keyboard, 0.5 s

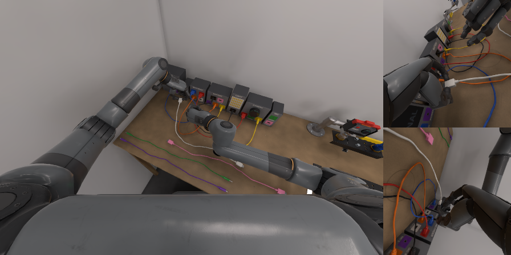R 22 481 403, 6 38 92, -100 -1 7, 13, tips 25 24 124, 26 72 125, 6 35 77, -12 33 68. L -58 527 515, 4 100 -2, -99 4 -11, 6, tips 17 -30 108, 25 -59 109, 6 -45 63, -14 -43 57. Base. Head 0 58. Camera 1427, 0 85 53, 100 0 0

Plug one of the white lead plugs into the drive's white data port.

R> a48 f23 w40 q3 x1 L> d15 r5 s8 q7 x6
